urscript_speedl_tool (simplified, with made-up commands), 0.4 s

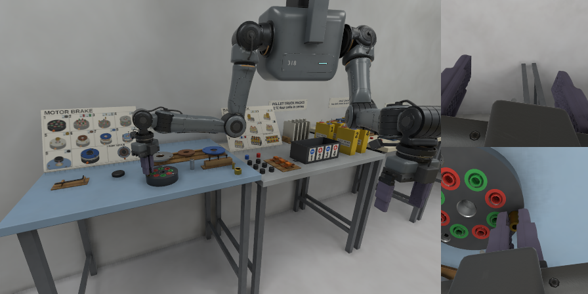R -290 342 758, 0 100 0, -52 0 -86, 11. L 453 295 454, 0 100 0, -99 0 -17, 94. Base. Camera 1238, 0 31 95, 100 0 0

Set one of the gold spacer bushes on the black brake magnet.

right: speedl(in_tool([0.000, 0.000, 0.002, 0.00, 0.00, 0.00]), a=5)
right: rq_move(185)
left: speedl(in_tool([0.000, 0.000, 0.000, 0.00, 0.00, 0.00]), a=5)
left: rq_move(0)
set_base([0.000, 0.000, 0.000])
